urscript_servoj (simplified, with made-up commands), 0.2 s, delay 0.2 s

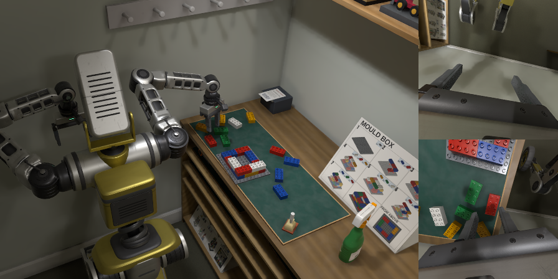R joints 110 -6 97 113 69 75 54, 263 -496 97, -9 -4 -100, -39 92 0, 46. L joints 108 31 -83 116 -69 97 -92, 333 73 176, 0 0 -100, 0 100 0, 110. Torso joints 241. Base. Camera -1031 236 1216, 68 -38 -63, -46 -89 3
right: servoj([1.9198, -0.1085, 1.6929, 1.9767, 1.2018, 1.3092, 0.9449])
right: rq_move(149)
left: servoj([1.8769, 0.5360, -1.4498, 2.0259, -1.2093, 1.6976, -1.6122])
left: rq_move(0)
set_torso([0.241])
set_base([0.000, 0.000, 0.0000])

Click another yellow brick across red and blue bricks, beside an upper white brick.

right: servoj([1.8641, -0.0809, 1.8050, 1.7204, 1.2971, 1.3200, 0.9599])
left: servoj([1.8764, 0.5366, -1.4501, 2.0271, -1.2101, 1.6966, -1.6117])
set_base([0.000, 0.000, -0.0001])
